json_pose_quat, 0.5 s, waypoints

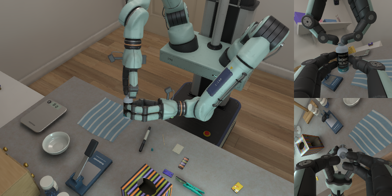R 745 -40 201, 36 17 -92, -65 -66 -38, 8, tips 0 -18 158, 15 16 161, -15 9 158. L 762 -31 156, 62 -78 10, -69 -60 -40, 29, tips 0 25 176, 15 -26 178, -15 -26 178. Camera 1286 394 843, -60 -40 -69, -56 83 0
{"right": {"position": [0.745, -0.040, 0.201], "rotation": [0.154, -0.900, 0.385, -0.133], "gripper": 0.008, "thumb": [0.000, -0.018, 0.158], "index": [0.015, 0.016, 0.161], "middle": [-0.015, 0.009, 0.158]}, "left": {"position": [0.762, -0.031, 0.156], "rotation": [0.178, 0.532, -0.410, 0.719], "gripper": 0.029, "thumb": [0.000, 0.025, 0.176], "index": [0.015, -0.026, 0.178], "middle": [-0.015, -0.026, 0.178]}}

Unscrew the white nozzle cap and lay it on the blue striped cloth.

{"right": {"position": [0.743, -0.043, 0.199], "rotation": [0.118, -0.967, 0.152, -0.168], "gripper": 0.000, "thumb": [0.000, -0.014, 0.156], "index": [0.015, 0.010, 0.158], "middle": [-0.015, 0.007, 0.158]}, "left": {"gripper": 0.014, "thumb": [0.000, 0.003, 0.167], "index": [0.015, -0.009, 0.172], "middle": [-0.015, -0.007, 0.172]}}
